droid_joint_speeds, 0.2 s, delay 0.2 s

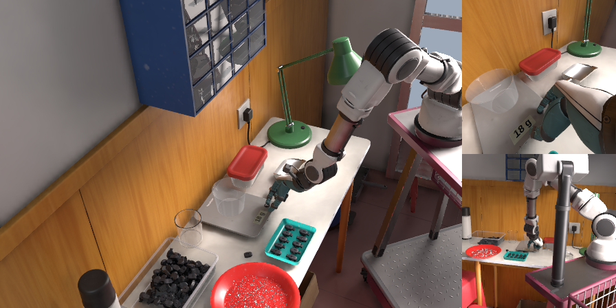R joints -27 52 -19 118 82 -22 50, 852 -103 47, 62 9 -78, -18 -95 -26, 20, tips 15 22 124, 15 71 126, 7 43 74, -10 40 66. Camera 1240 973 1154, -19 -76 -62, -95 29 -6

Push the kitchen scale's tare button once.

[0.01, 0.06, 0.02, -0.02, -0.08, -0.01, 0.10, 0.79, 0.000, 0.000, 0.000, 0.000, 0.000, 0.000, 0.000, 0.000, 0.000, 0.000, 0.000, 0.000]
